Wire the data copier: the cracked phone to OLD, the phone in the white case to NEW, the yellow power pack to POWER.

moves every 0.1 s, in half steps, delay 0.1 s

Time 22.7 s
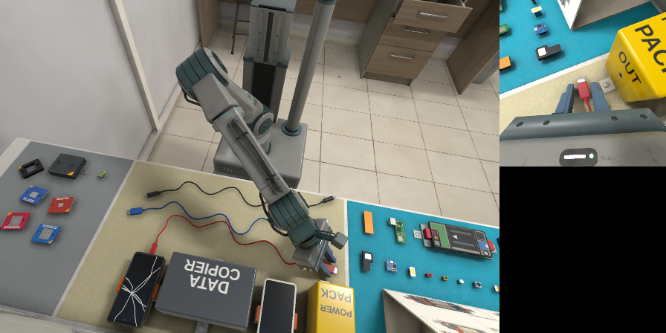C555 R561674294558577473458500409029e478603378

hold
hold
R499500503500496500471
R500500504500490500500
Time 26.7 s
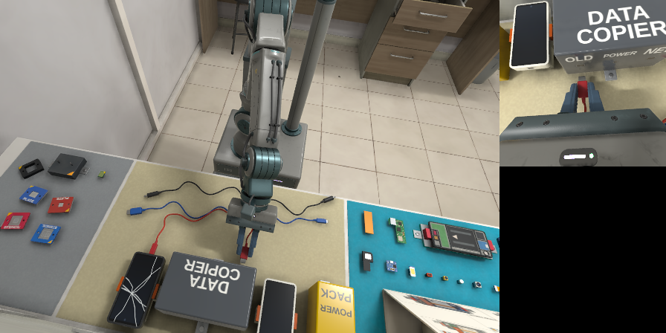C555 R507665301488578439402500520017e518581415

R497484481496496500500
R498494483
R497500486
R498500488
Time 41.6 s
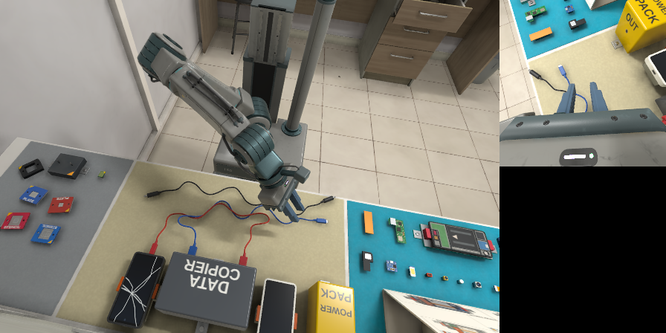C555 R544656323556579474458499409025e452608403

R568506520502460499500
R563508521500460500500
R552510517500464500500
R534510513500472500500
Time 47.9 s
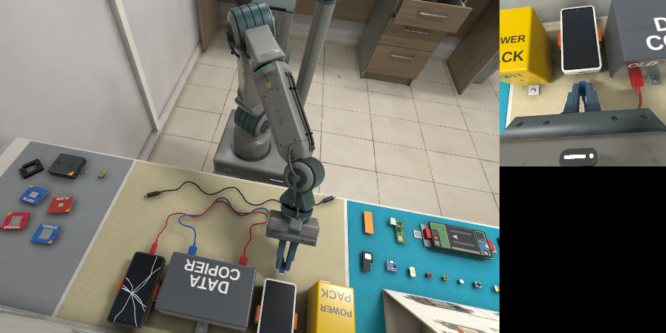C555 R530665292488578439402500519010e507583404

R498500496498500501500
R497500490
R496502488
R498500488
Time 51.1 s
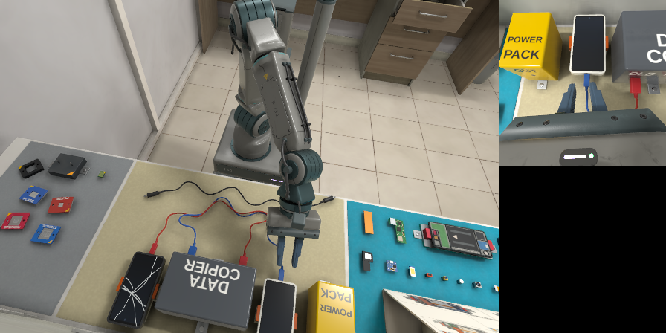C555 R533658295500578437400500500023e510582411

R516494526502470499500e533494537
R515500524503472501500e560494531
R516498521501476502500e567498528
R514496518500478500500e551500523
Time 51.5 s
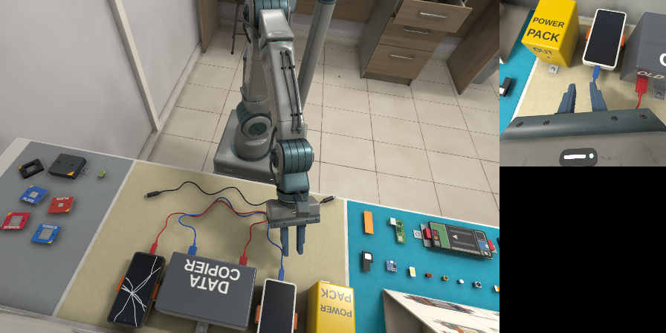C555 R535657299511578439402500481023e520581417

R519492522499476498500e529500521
R516494526500470500500e517500518
R521496532500462500500e509500518
R526496536500458500500e508500516
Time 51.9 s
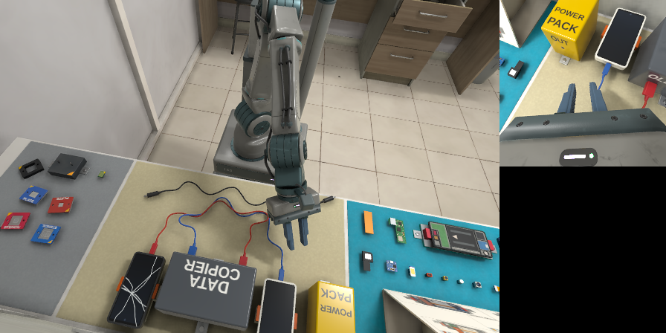C555 R540656305524578443408500461023e525581422

R528498535500458500500
R528498535500458500500
R526500536500458500500
R527500538501458502500
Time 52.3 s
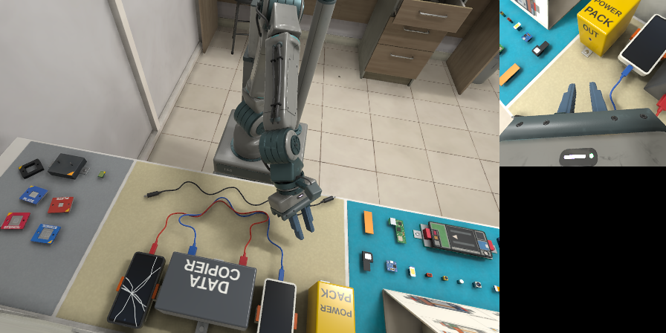C555 R545656312540578452423500436023e525581424

R527500538503460501500
R529500537502460499500
R527502538500458500500
R526502536501458502500
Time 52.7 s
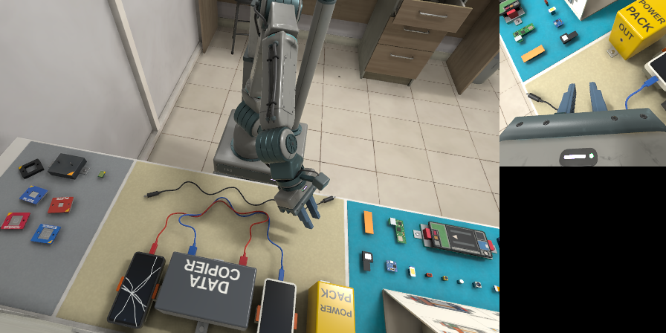C555 R551656320551579466445500417023e524581423

R526502536501458502500
R527502538502458499500
R527502538502460499500
R527502538500460500500
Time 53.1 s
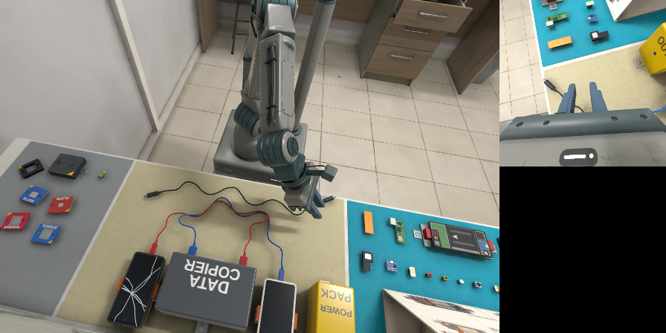C555 R556657327559579482471500404023e521580421

R527504538501458502500
R524504537501458502500
R523504535500458500500
R523504535500460500500
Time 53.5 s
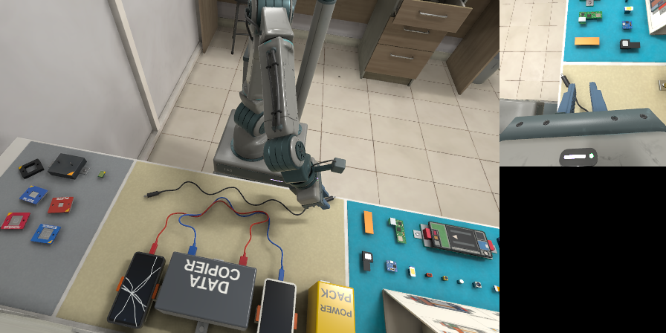C555 R562658335561580500500500400023e518581418

R522506536500460500500
R521508534500458500500
R520510533500460500500
R515510524501466502500
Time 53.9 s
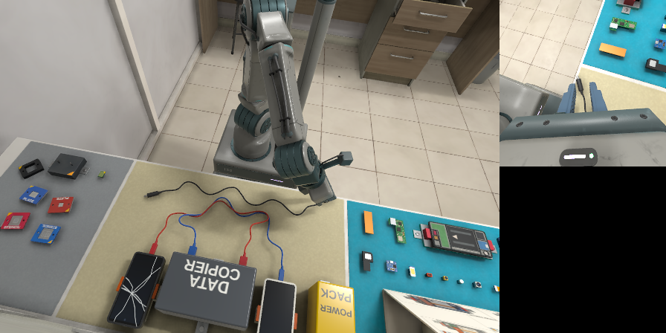C555 R566659341558580517528500404023e514581412

R508508516501474502500
R504506507500486500500
hold
hold
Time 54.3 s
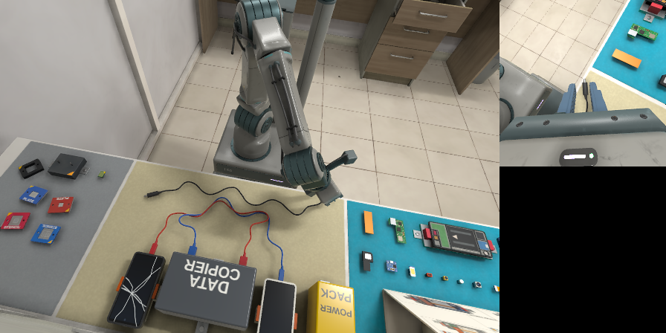C555 R567661344555580524540500408023e512582409

hold
R504520500e485504485
R511542499
R511558499
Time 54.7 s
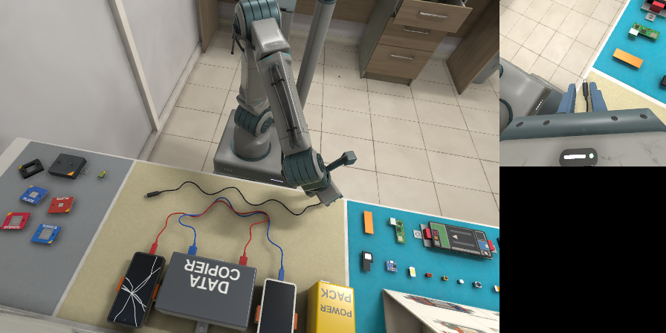C555 R568665343555580524540500408023e509583406

R509560500
R503548501
R499530498
R500512500
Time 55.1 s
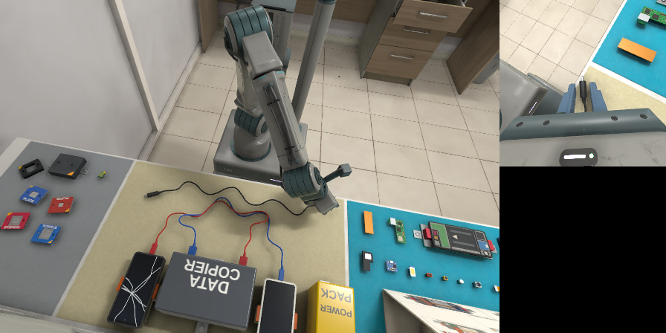C555 R569674343555580524539500408023e506584400

hold
hold
R500502500500500500477
hold
R501500502
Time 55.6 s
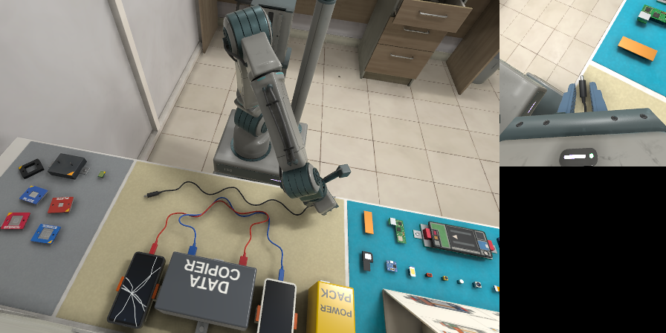C555 R569674343556580524539500408011e506584400

R501500502
hold
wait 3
R501488497500508500500
R500476496500518500500
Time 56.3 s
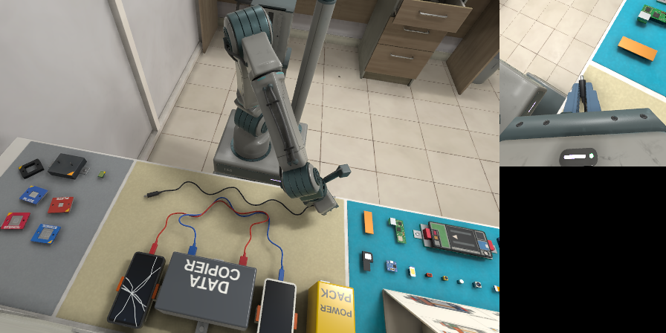C555 R569674343556580523539500408011e506584401

R500466491500530500500
R499466485500538500500
R499470480500540500500
R497476477500540500500
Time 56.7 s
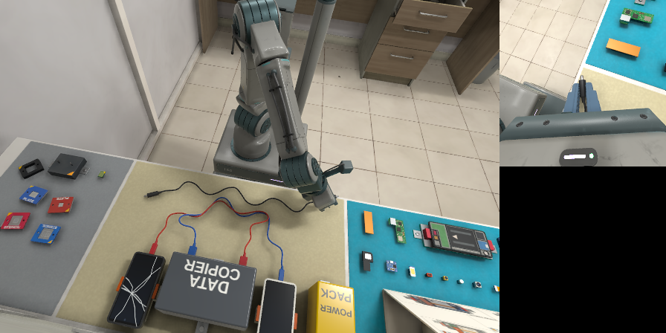C555 R569667341559580511518500402011e514581412

R495480473500540500500
R495484469500540500500
R495488469500540500500
R494490467500540500500
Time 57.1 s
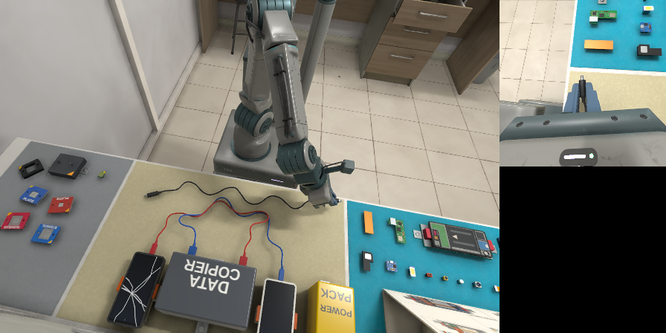C555 R569664336560580494490500400011e520581419

R493490465500540500500
R494492463500540500500
R494494463498542501500
R492496464498542501500
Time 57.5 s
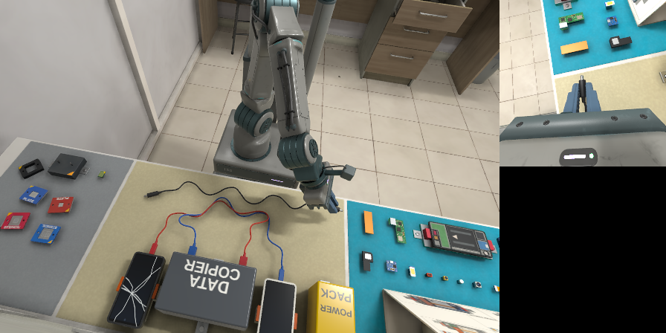C555 R567662328556580478463500407011e523581423

R492498464500540500500
R491498462500540500500
R493498461500540500500
R493498461498540501500
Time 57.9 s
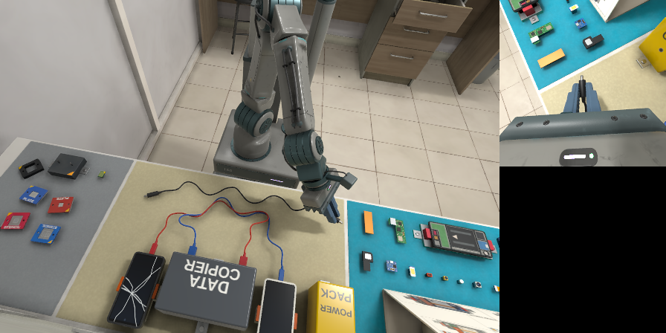C555 R565661321547580463437500422011e524581423

R490500460498540501500
R491502462500540500500
R491502462500538500500
R492502464500536500500
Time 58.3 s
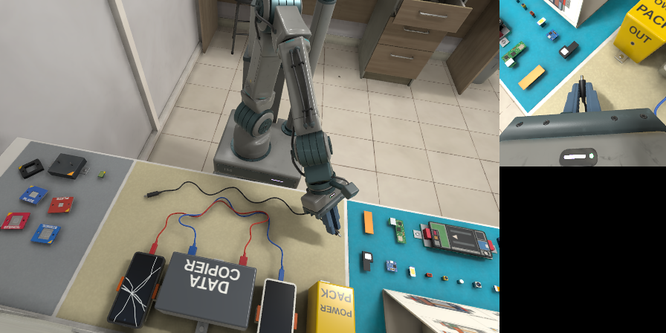C555 R564661313535580451418500442011e522581420

R493500465499536498500
R491500466499538498500
R493500465499538498500
R492500464498540501500
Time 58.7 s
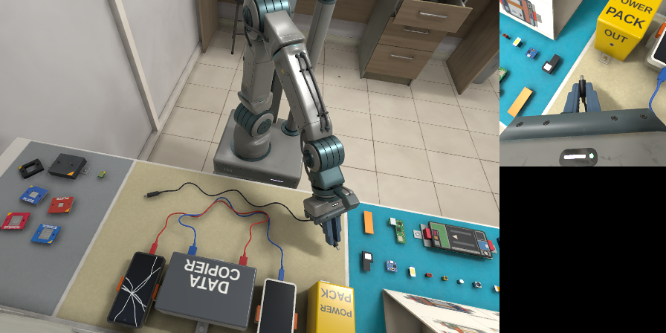C555 R562662306522580444406500465011e514581412

R489502463500540500500
R489504463500542500500
R488506461500542500500
R491506462498542501500
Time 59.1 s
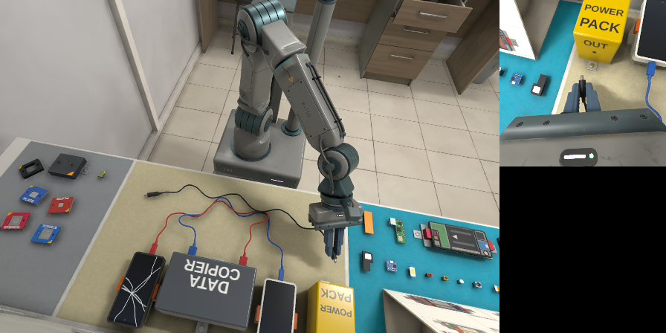C555 R560663298505580440400500492011e514583401

R490506464500536500500
R493506470499528498500
R493506479499518498500
R497502490
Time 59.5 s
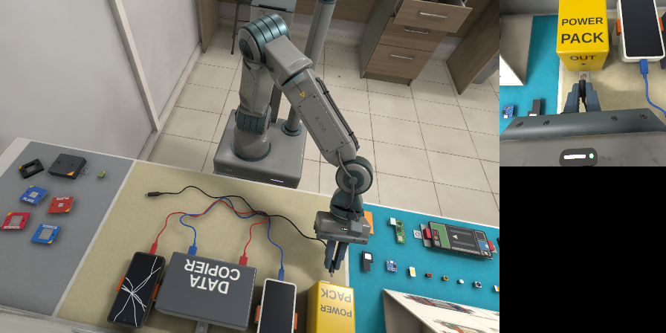C555 R559664291491580440401500515011e515586393

hold
R500500500500502500500
hold
R500500500500500500500
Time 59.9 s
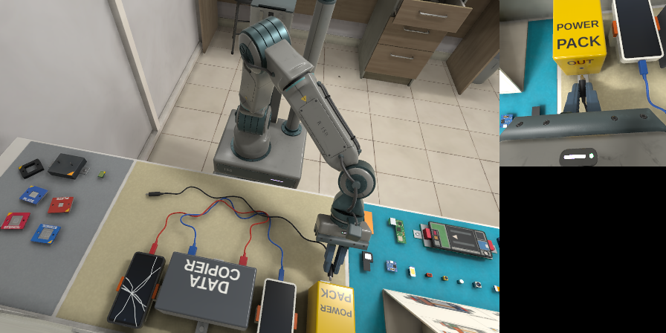C555 R558665290489580441402500518011e515586392

hold
R499500498
R499500494
R499500489
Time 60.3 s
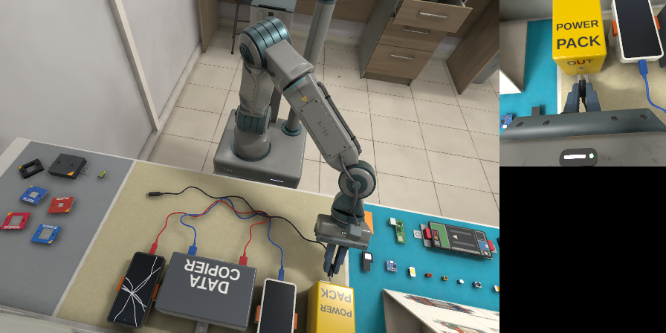C555 R558665290490580440402500517011e515587392

R498500488
R497500486
R497500486
R497500486
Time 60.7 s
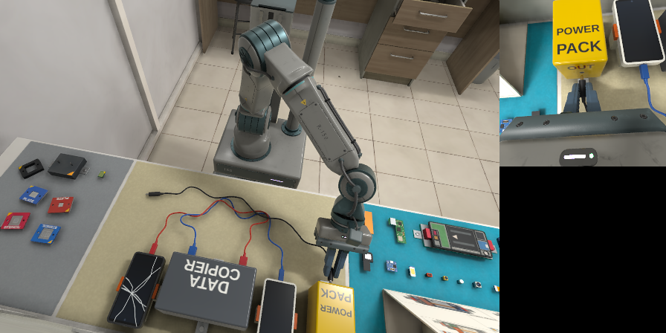C555 R558665287490580441402500518011e515587389

R497500486498502501500
R496498484496502502500
R497498477494500501500
R497498472491498500500
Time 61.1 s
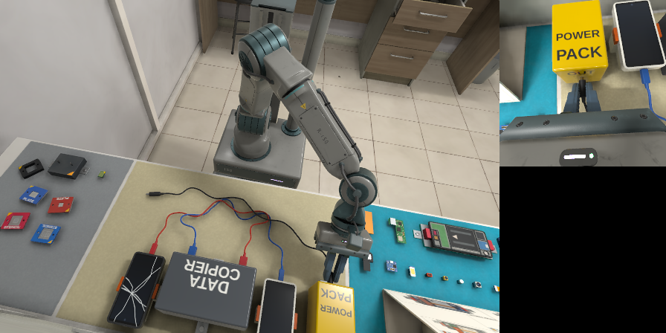C555 R557665285488580440402499518011e515588387

R495496469491498500500
R496496471489500501500
hold
R496496471
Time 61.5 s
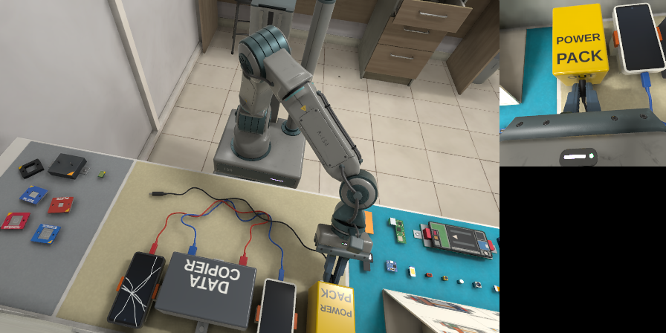C555 R557665284488579440402499518011e515589387

hold
hold
R498498488496500497500
R501498502501500497500
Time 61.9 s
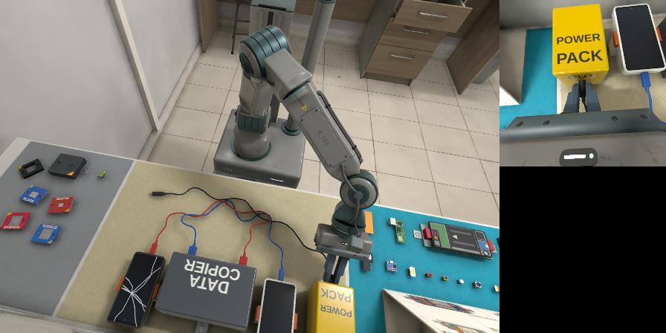C555 R557665284488579440402499518011e515589387

R500498504502500499500
R502498504
R499498503500500500500
R499498503
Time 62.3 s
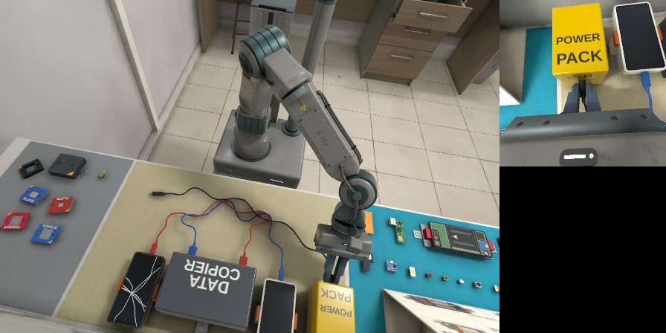C555 R557665284489579440402500518011e515588387

hold
R500500500 B500500500
hold
hold
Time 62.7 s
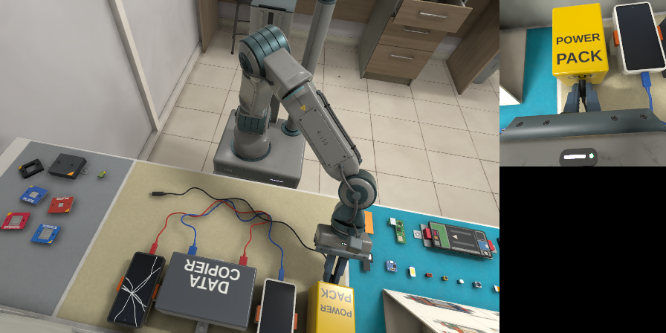C555 R557665284489579440402500518011e515588387

hold
R498500501500500500513
hold
hold
hold
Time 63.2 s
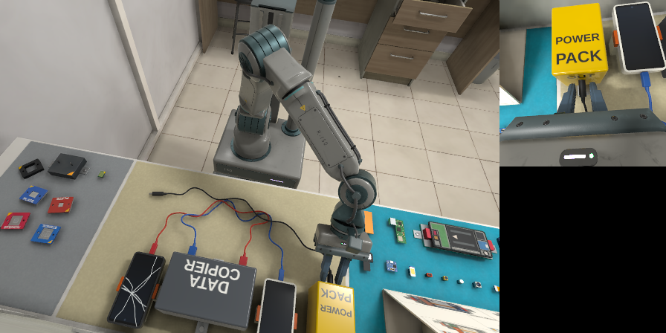C555 R557665284489579440402500518024e515588387

R501498502
R496486509500502500500
R489470522500506500500
R460464540500518500500
R429468554500530500500
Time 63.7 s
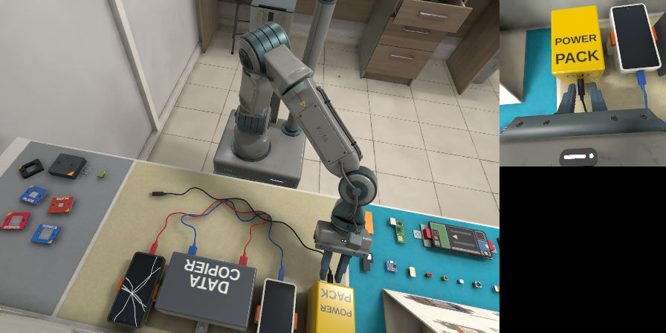C555 R555661287487579440402500521024e515586393

R405476560500538500500
R398484559500538500500
R396492556501536502500
R395496554501536502500
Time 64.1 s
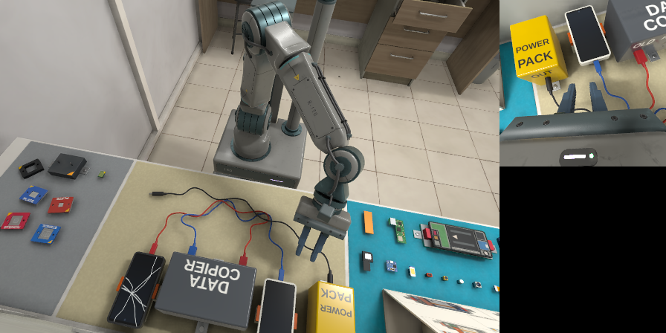C555 R537657299473579445411501545024e517582409

R394498552500536500500
R394500552500536500500
R392500553501536502500
R394500552503534501500
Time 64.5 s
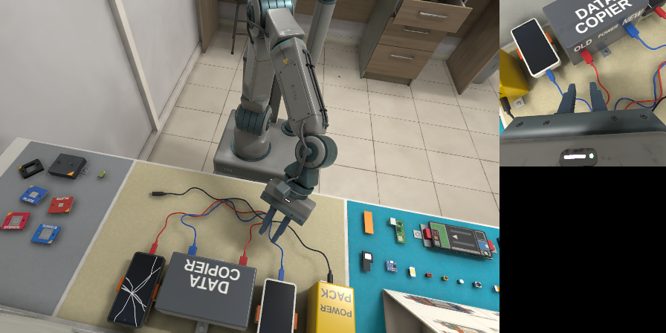C555 R515656310460579453424500565024e519580420

R393500551500534500500
R393500551500534500500
R394500552500534500500
R396500551500534500500
